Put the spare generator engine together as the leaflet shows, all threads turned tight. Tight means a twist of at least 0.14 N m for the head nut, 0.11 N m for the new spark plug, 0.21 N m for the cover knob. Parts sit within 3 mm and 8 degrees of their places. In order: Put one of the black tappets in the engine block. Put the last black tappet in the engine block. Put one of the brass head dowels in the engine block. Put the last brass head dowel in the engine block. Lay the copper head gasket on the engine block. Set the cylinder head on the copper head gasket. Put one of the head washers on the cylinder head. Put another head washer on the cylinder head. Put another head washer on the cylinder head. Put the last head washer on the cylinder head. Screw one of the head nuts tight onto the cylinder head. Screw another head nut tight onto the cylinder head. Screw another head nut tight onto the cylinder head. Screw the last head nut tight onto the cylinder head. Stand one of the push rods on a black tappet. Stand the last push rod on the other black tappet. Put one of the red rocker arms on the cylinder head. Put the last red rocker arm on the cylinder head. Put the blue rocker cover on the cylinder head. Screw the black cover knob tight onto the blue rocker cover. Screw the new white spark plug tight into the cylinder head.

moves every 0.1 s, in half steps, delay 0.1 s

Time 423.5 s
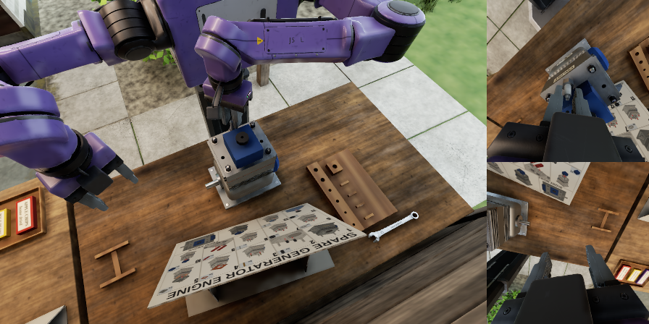C563 R436606292500600500435500424060e372576341 L489622344500600500595500469020e570577362

L502500501500356500500e501434511
L502500501500358500500
L500498500500358500500e495432515
L500498500500358500500
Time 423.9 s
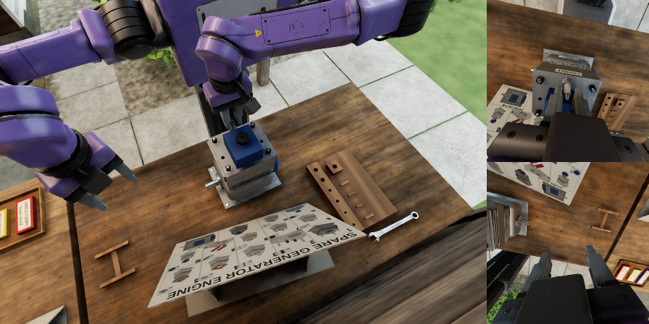C563 R436606292500600500435500424060e372576341 L489622344500600500587500550020e571565364

L499500502500356500500e487430521
L500500500500356500500
L500500500500358500500e479434524
L500498500500358500500
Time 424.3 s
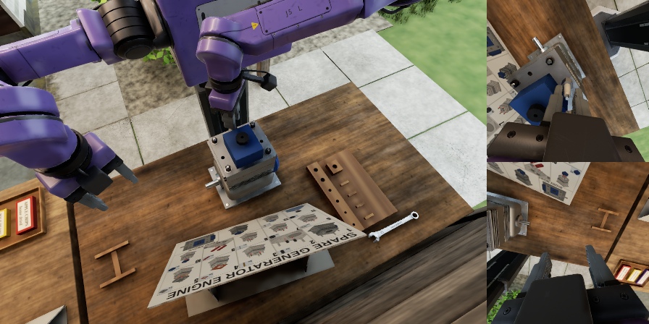C563 R436606292500600500435500424060e372576341 L489622344500600500520500598020e568553367

L502498501500358500500e473434531
L500500500500356500500
L500500500500356500500e463438534
L500500500500356500500
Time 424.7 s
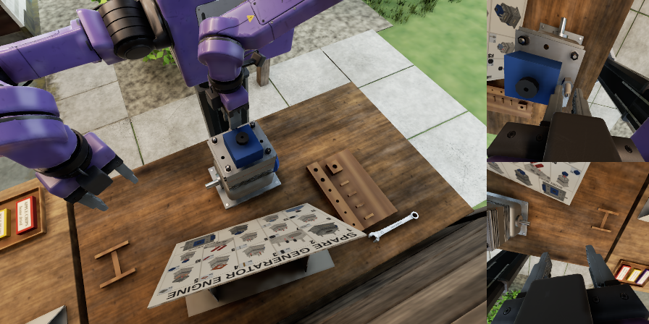C563 R436606292500600500435500424060e372576341 L489622344500600500441500581020e564541373

L500498500500358500500e455440539
L502500501500358500500
L502500501500358500500e447448545
L502500501500358500500
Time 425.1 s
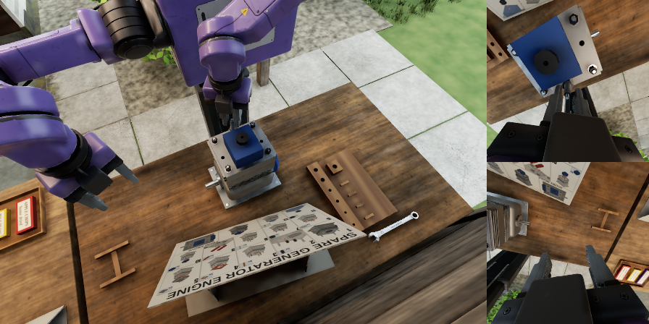C563 R436606292500600500435500424060e372575341 L489622344500600500401500510020e556530379

L500500500500358500500e440458547
L500498500498358499500e443466542
L500498500498356499500e461478529
L500500500500382500500e482490515
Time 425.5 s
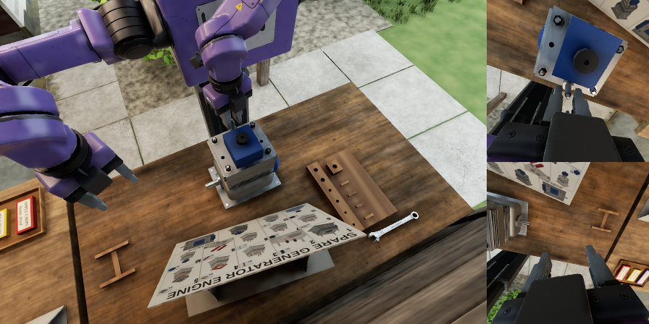C563 R436606292500600500435500424060e372576341 L489622344500600500426500433020e545523387

L502500501500426500500
hold
hold
hold
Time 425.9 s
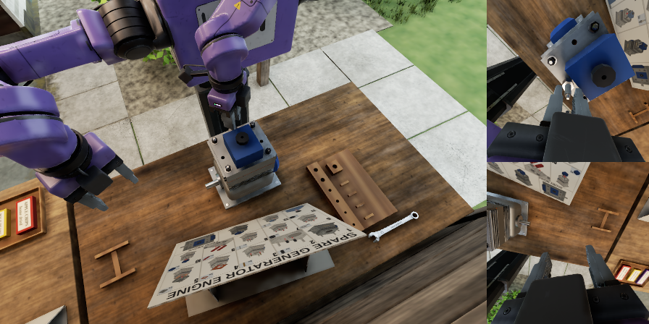C563 R436606292500600500435500424060e372576341 L489622344500600500461500408020e543521389

hold
L500500500500500500480
hold
hold
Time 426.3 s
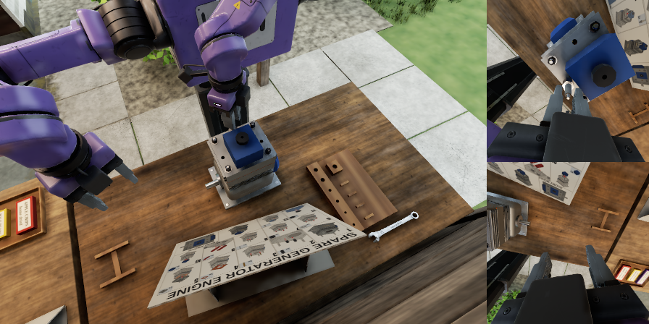C563 R436606292500600500435500424060e372576341 L489622344500600500461500408010e543521390

hold
L502500501500526500500
L500500500500570500500e539518471
L499500502500612500500
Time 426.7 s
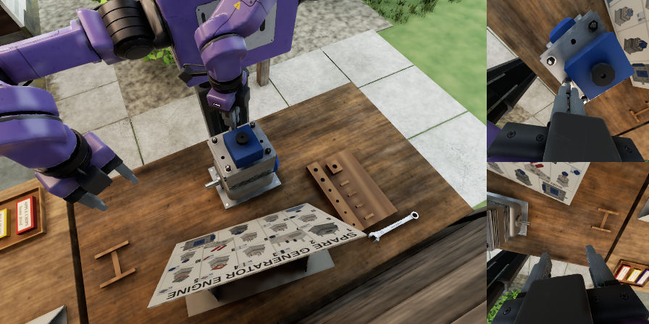C563 R436606292500600500435500424060e372576341 L489622344501600500454500411007e543521389

L502500501502634501500
L501500503502642501500e566550451
L499500502502644501500
L499500502502644501500e561564451
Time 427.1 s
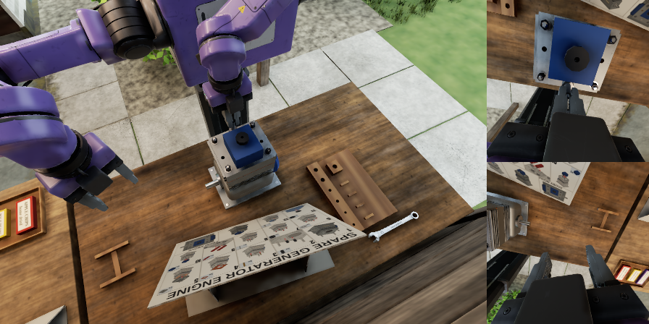C563 R436606292500600500435500424060e372576341 L489622344501600499406500467007e552527382

L501500503502642501500
L501500503502642501500e551570456
L499500502502642501500
L499500502502644501500e538572462
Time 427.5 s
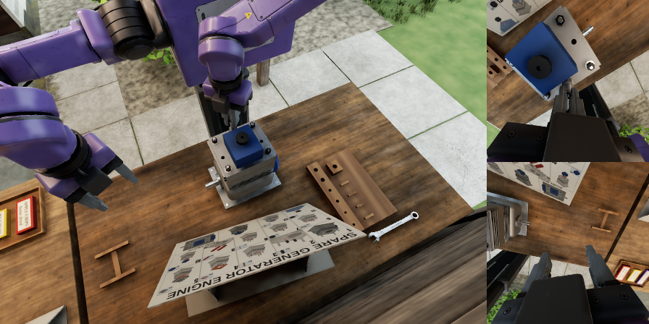C563 R436606292500600500435500424060e372576341 L489622344500600499412501548007e561537375

L499500502502644501500e533572467
L499500502502642501500e530576468
L499500502502642501500
L499500502502642501500e524578474
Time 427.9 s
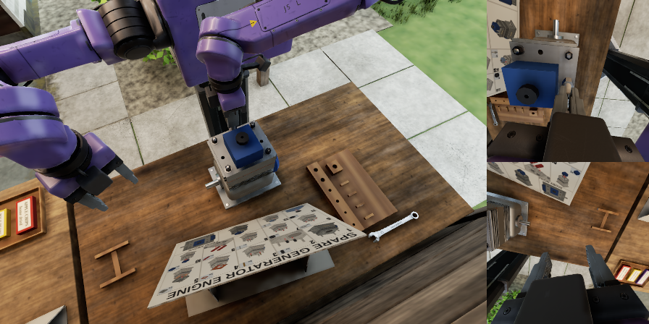C563 R436606292500600500435500424060e372576341 L489622344501600500477501597007e567549369

L501500503502644501500
L499500502502644501500e517578481
L499500502502644501500
L499500502502642501500e505574485
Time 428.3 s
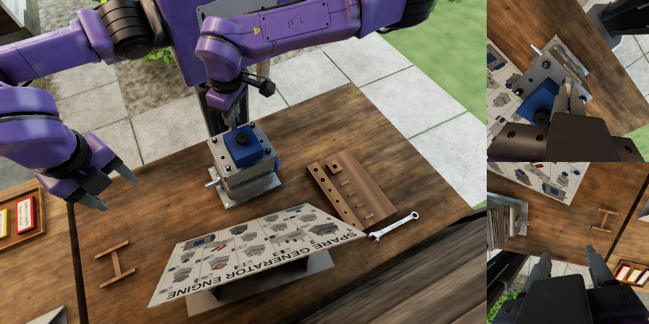C563 R436606292500600500435500424060e372576341 L489622344501600500557500582007e570561365

L499500502502642501500
L499500502501642503500e501576490
L499500502501644503500e499578491
L499498502501644503500
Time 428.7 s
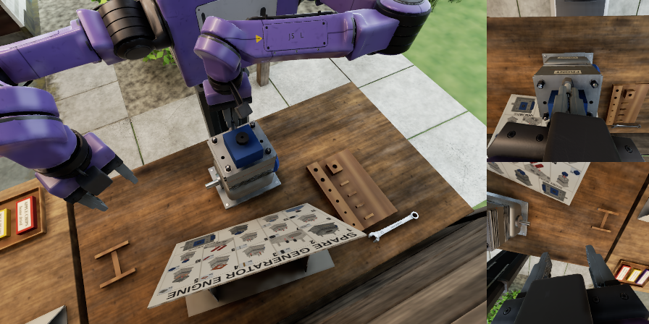C563 R436606292500600500435500424060e372576341 L489622344501600500599499513007e571573362

L499498502499644502500e489576496
L499498502499642502500
L500498500500642500500e483576500
L500498500502642501500e485560501
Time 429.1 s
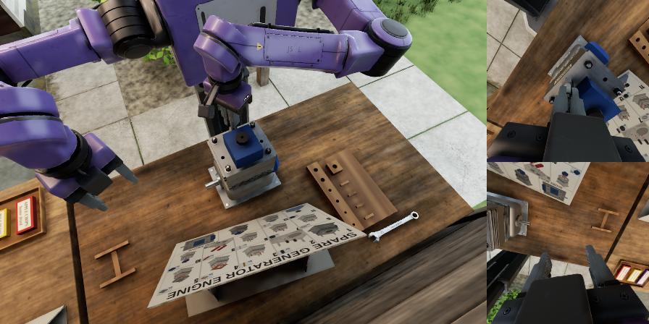C563 R436606292500600500435500424060e372575341 L489622344501600500576499435007e569585362

L500498500501644503500e489542502
L499498502501644503500e495526502
L501498503501644503500
L500498500500618500500
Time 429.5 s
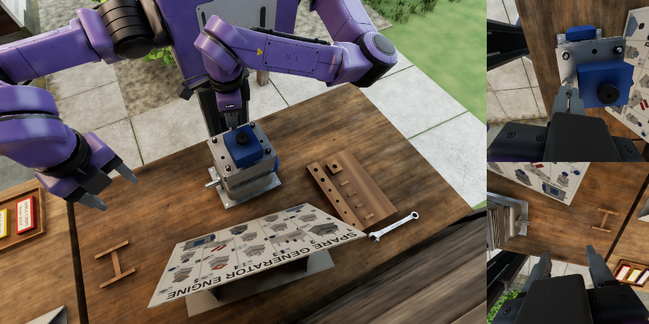C563 R436606292500600500435500424060e372575341 L489622344500600500502500400007e567594362

L500498500500574500500
hold
hold
hold
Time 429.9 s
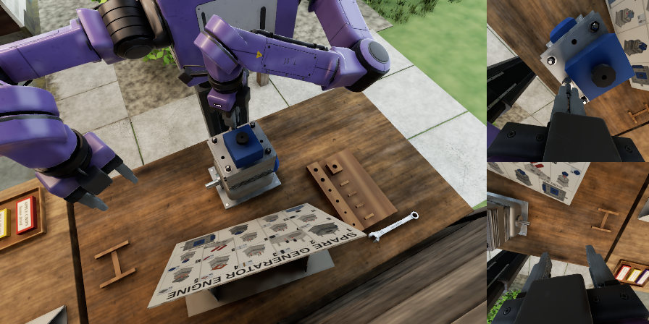C563 R436606292500600500435500424060e372575341 L489622344500600500460500408007e565598362

hold
L502498501500500500513
hold
hold
hold
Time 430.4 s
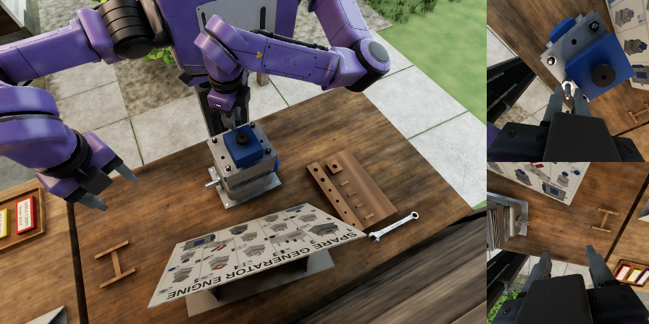C563 R436606292500600500435500424060e372575341 L489622344500600500460500408020e565597362

L499500502500474500500
L499500502500430500500e510474497
L500500500500388500500
L500500500500366500500e522444497
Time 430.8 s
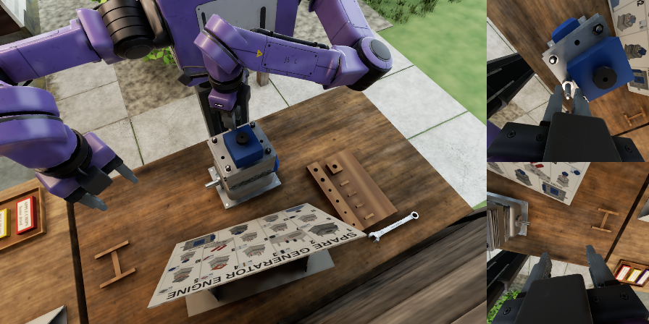C563 R436606292500600500435500424060e372576341 L489622344501600500473500404020e566596362

L500500500499358502500
L500498500499358502500e515436501
L500498500499356502500
L500498500500358500500e513434505
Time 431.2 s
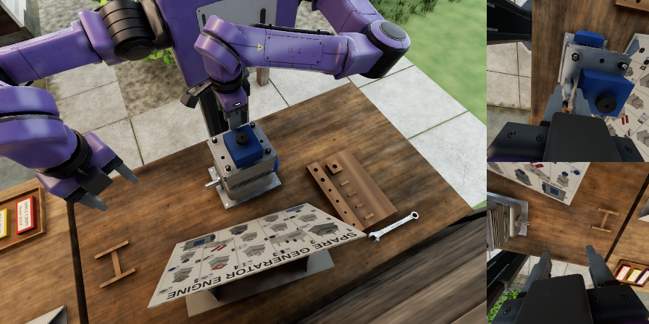C563 R436606292500600500435500424060e372576341 L489622344500600500550500414020e569585362

L499500502500358500500
L500500500500358500500e506432508
L500498500500356500500
L502500501500356500500e502432513
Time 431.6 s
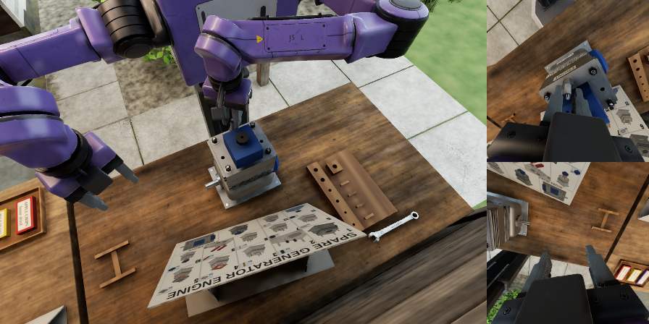C563 R436606292500600500435500424060e372575341 L489622344500600500598500479020e571573362

L502498501500356500500
L500498500500358500500e492432516
L500498500500358500500
L499498502500358500500e487430521
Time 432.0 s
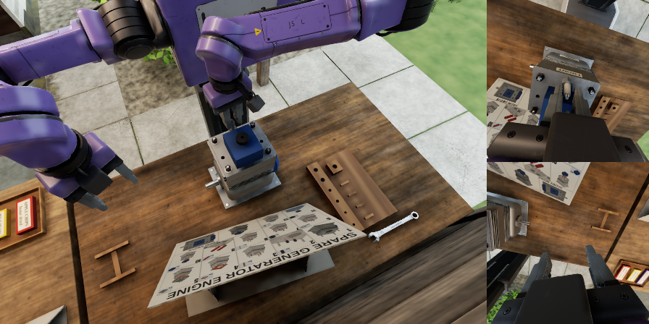C563 R436606292500600500435500424060e372576341 L489622344500600500581500559020e570561365

L500500500500358500500
L500500500500356500500e478432526
L500500500500356500500
L500498500500356500500e470434532
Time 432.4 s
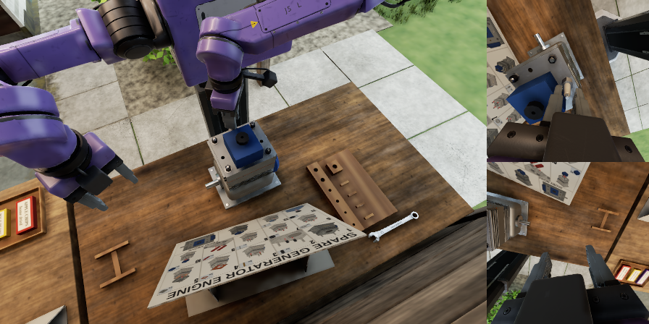C563 R436606292500600500435500424060e372575341 L489622344500600500511500599020e567549369

L500498500500358500500
L500500500500358500500e463438534
L502500501500358500500
L502500501500358500500e454442541
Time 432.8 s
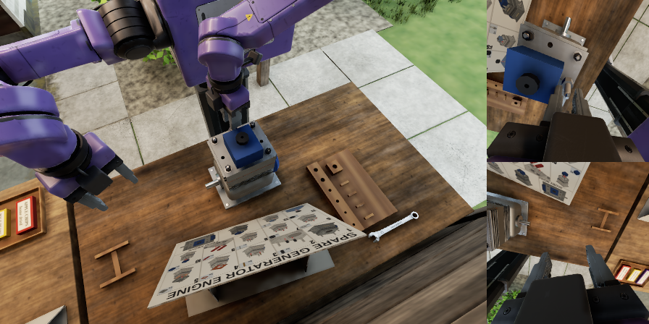C563 R436606292500600500435500424060e372576341 L489622344500600500433500574020e561537375

L500498500500358500500
L500498500500356500500e445448544
L500498500500356500500
L500500500500356500500e438458546
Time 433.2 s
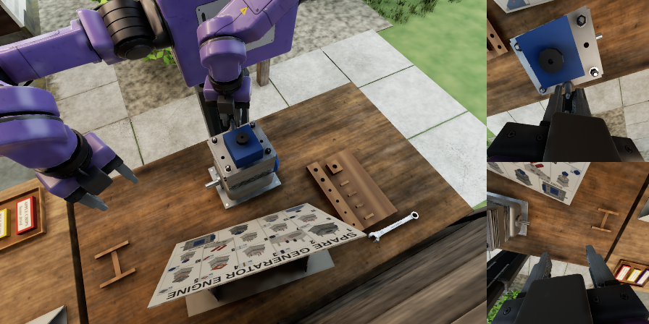C563 R436606292500600500435500424060e372576341 L489622344500600500400500500020e552527382

L500500500498358499500e448470539
L500500500498358499500e468482525
L500500500500384500500e482490515
L502500501500426500500
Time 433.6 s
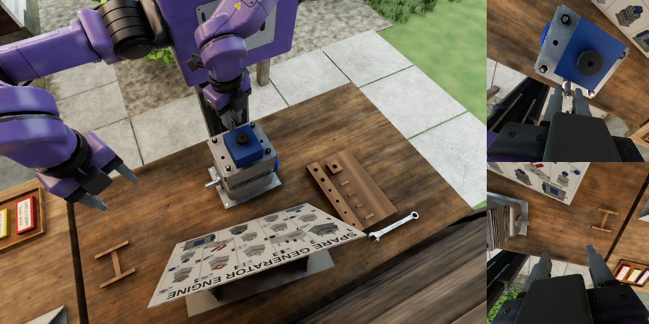C563 R436606292500600500435500424060e372576341 L489622344500600500433500425020e544522389

hold
hold
hold
hold
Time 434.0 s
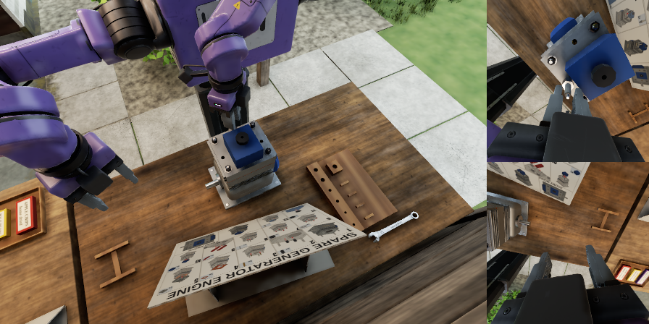C563 R436606292500600500435500424060e372576341 L489622344500600500461500408020e542521390

L500500500500502500480
hold
hold
hold
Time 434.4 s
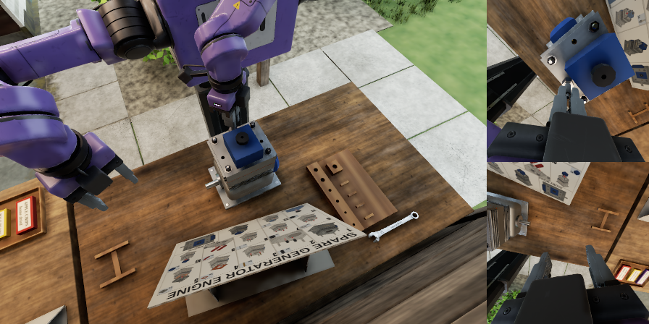C563 R436606292500600500435500424060e372576341 L489622344500600500460500408009e542521390

L502500501500524500500
L502500501500570500500e539518473
L502500501500612500500
L502500501502634501500
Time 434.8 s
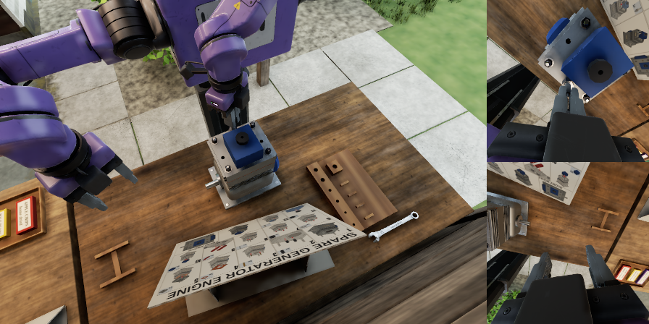C563 R436606292500600500435500424060e372576341 L489622344501600499441500419007e544522389

L502500501502640501500e566548449
L502500501502642501500
L500500500502642501500e561560451
L500500500502644501500
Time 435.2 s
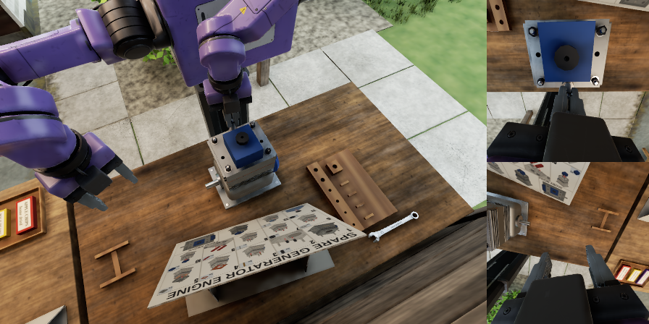C563 R436606292500600500435500424060e372576341 L489622344500600499401500488007e554529381

L500500500502642501500e550568458
L500500500502642501500
L500500500502642501500e543572462
L499500502502644501500
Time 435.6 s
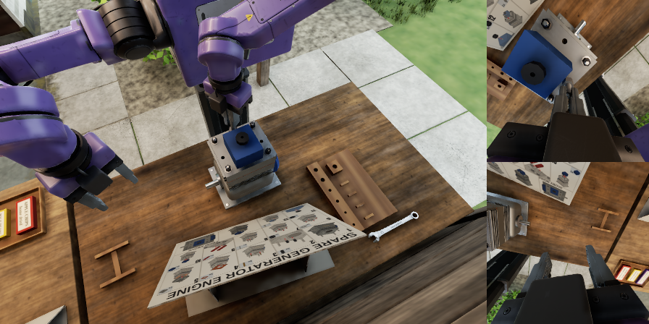C563 R436606292500600500435500424060e372576341 L489622344501600500424501565007e562539373

L499500502500644500500e533576467
L499500502500644500500
L499500502502642501500e524576474
L499498502502642501500
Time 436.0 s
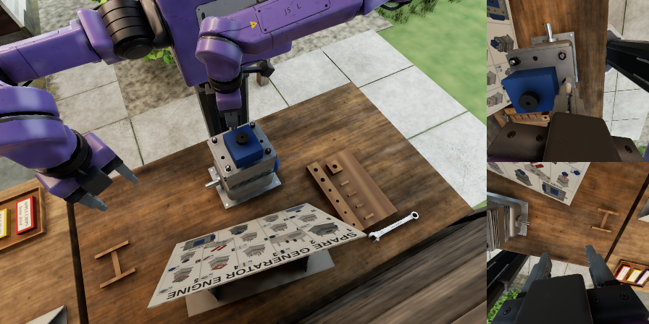C563 R436606292500600500435500424060e372576341 L489622344501600499498501600007e568551368

L499498502502642501500e517574481
L499498502502644501500
L499498502502644501500e510578484
L499498502502644501500
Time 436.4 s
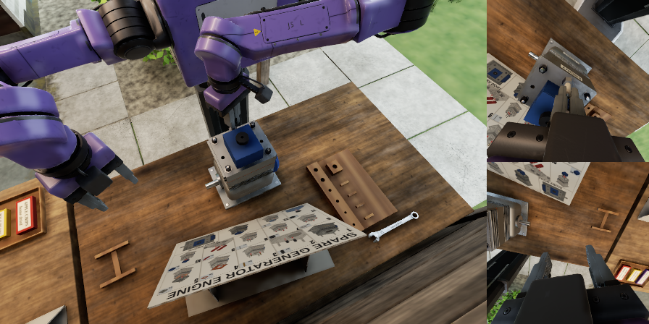C563 R436606292500600500435500424060e372576341 L489622344501600500573500568007e570563364

L499498502502642501500e504580489
L499498502501642503500
L499498502501642503500e496574494
L499498502501644503500e491574497
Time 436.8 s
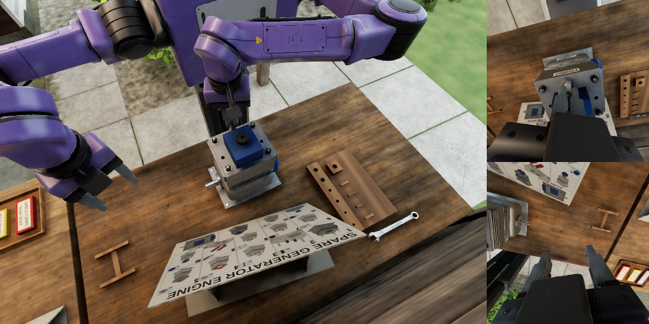C563 R436606292500600500435500424060e372575341 L489622344501600500600499492007e570576362

L501498503502644501500
L501498503502644501500e487570500
L501498503500642500500
L501498503501642503500e487552502
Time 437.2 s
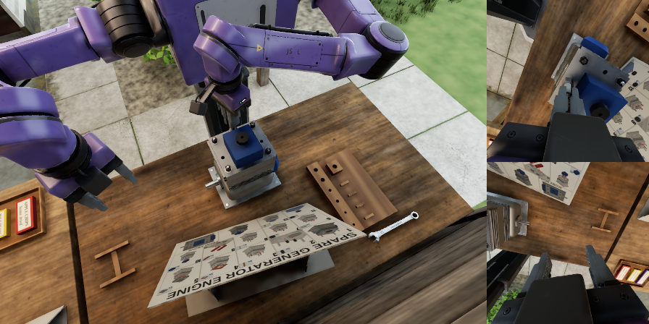C563 R436606292500600500435500424060e372575341 L489622344501600500560499420007e569587362

L502498501501642503500e495528502
L501498503501644503500
L502498501500618500500
L502498501500574500500
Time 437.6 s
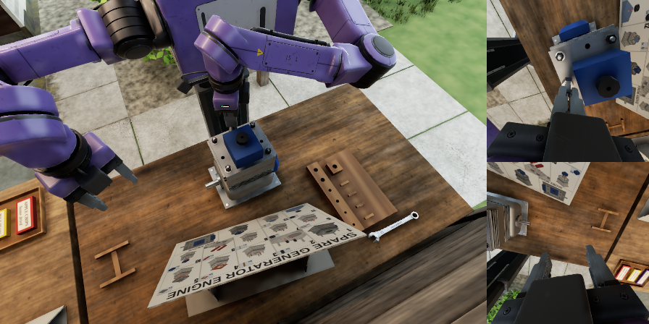C563 R436606292500600500435500424060e372576341 L489622344500600500482500402007e567594362

hold
hold
hold
hold
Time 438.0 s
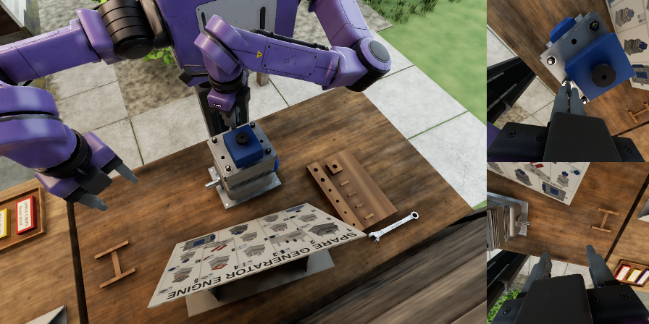C563 R436606292500600500435500424060e372576341 L489622344500600500460500408007e566597362

L502498501500500500513
hold
hold
hold
L499500502500476500500
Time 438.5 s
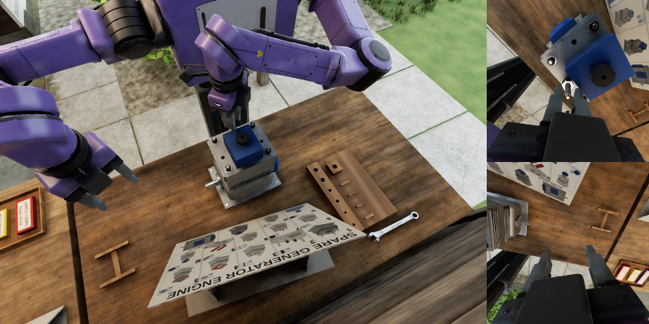C563 R436606292500600500435500424060e372576341 L489622344500600500460500408020e566597362

L499500502500434500500e511472498
L500500500500396500500
L500500500500374500500e514446496
L500500500500368500500
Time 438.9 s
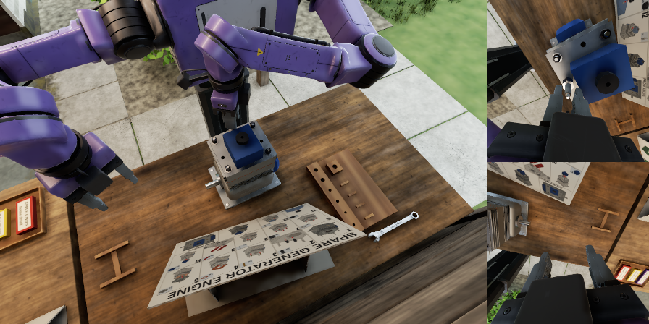C563 R436606292500600500435500424060e372576341 L489622344500600500488500401020e567593362

L500498500500366500500e513442500
L500498500499366502500
L500498500499366502500
L500500500500366500500e511434506
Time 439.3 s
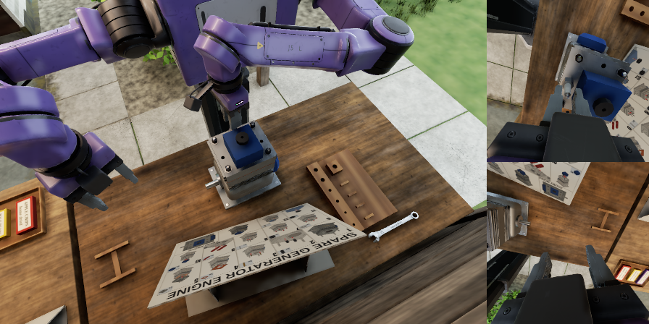C563 R436606292500600500435500424060e372575341 L489622344500600500562500421020e570583362

L500500500500366500500
L500500500500366500500e503436510
L500498500500366500500
L502498501500366500500e498436512
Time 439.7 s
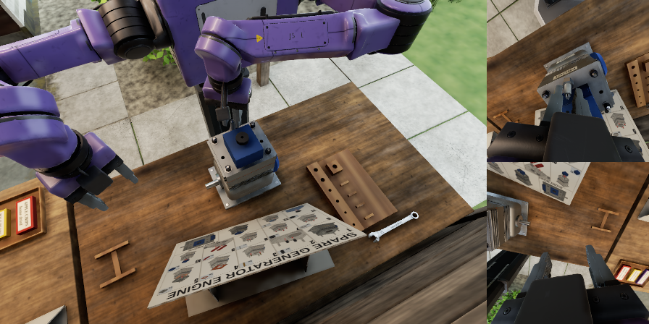C563 R436606292500600500435500424060e372576341 L489622344500600500599500488020e571571363

L502498501500366500500
L500500500500366500500e492436516
L500500500500366500500
L499500502500366500500e485436520
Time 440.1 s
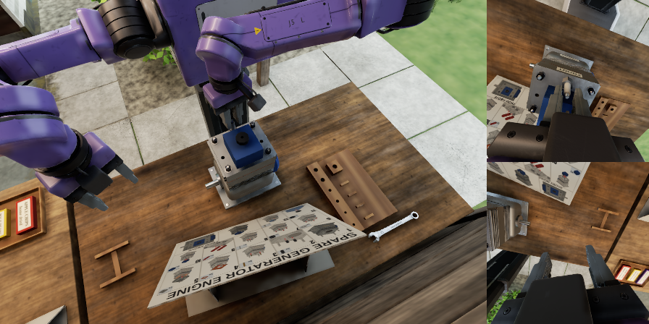C563 R436606292500600500435500424060e372575341 L489622344500600500579500562020e570560365

L500498500500366500500
L499498502500366500500e479436524
L500498500500366500500
L500498500500366500500e471436530
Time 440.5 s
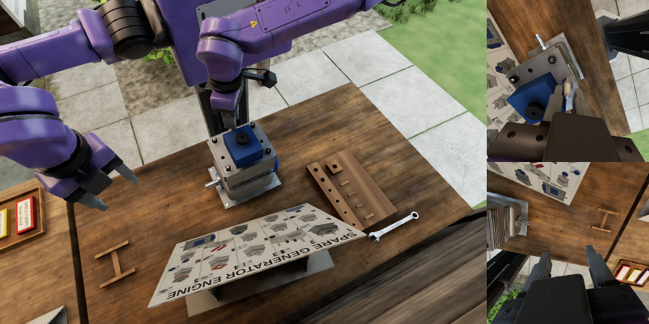C563 R436606292500600500435500424060e372575341 L489622344500600500512500599020e567548369

L500500500500366500500
L500500500500366500500e465440534
L502500501500366500500
L502500501500366500500e458446536
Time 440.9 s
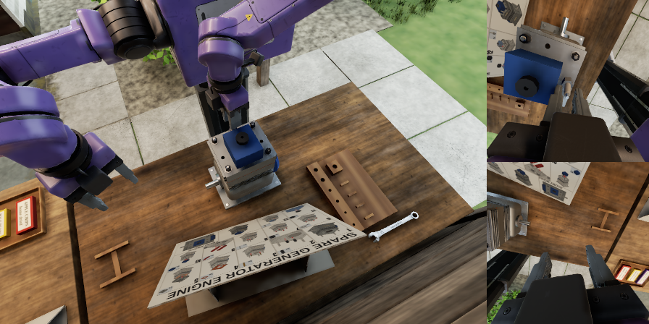C563 R436606292500600500435500424060e372576341 L489622344500600500438500579020e561537374

L502500501500366500500
L500498500500366500500e450452540
L500498500500366500500
L500498500500366500500
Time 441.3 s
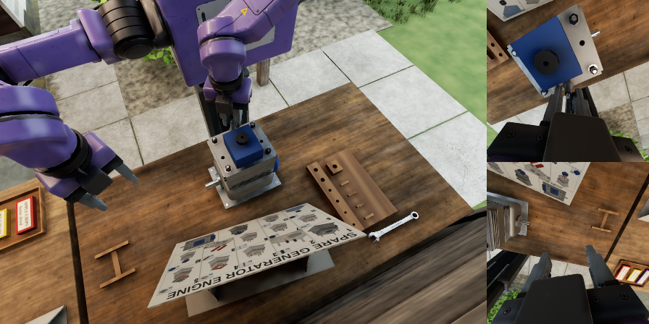C563 R436606292500600500435500424060e372575341 L489622344500600500401500512020e553528381

L500500500498366499500e443464544
L500500500498390499500
L500500500500432500500e480490514
L503500499500470500500
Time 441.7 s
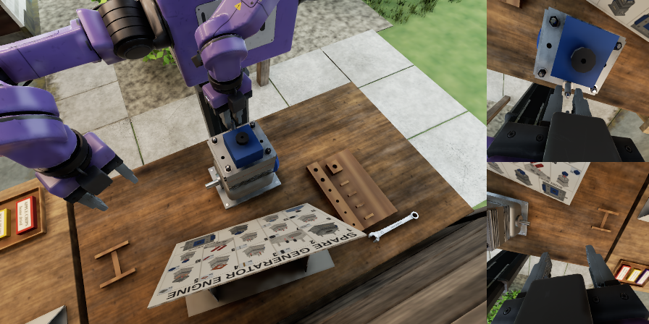C563 R436606292500600500435500424060e372576341 L489622344500600500420500440020e544522388

hold
hold
hold
L499500502500502500480
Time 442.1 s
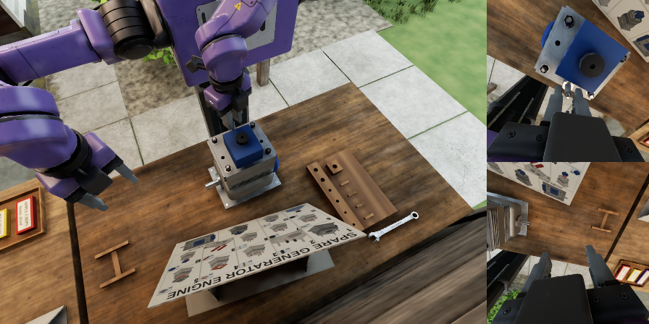C563 R436606292500600500435500424060e372576341 L489622344500600500429500429020e543521389

hold
hold
hold
L499500502500508500500
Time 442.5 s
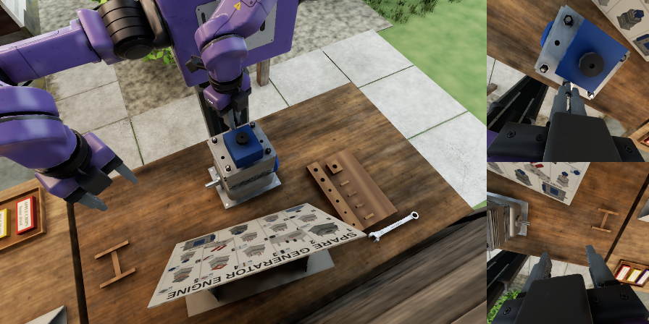C563 R436606292500600500435500424060e372576341 L489622344500600500429500430009e543521389

L499500502500546500500
L499500502500590500500e545524467
L499500502502626501500
L499500502502640501500
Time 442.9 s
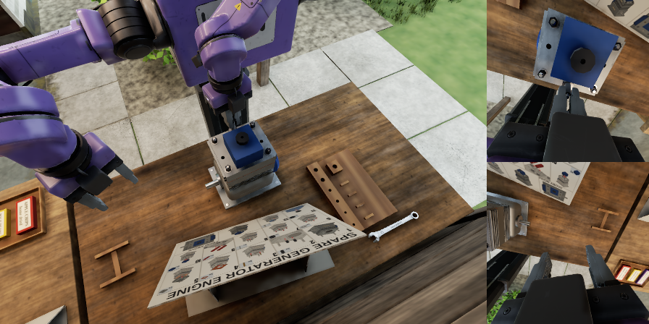C563 R436606292500600500435500424060e372576341 L489622344501600499411500455009e545523387

L501500503502644501500e566554451
L501500503502644501500
L501500503502644501500e560564453
L501500503502644501500
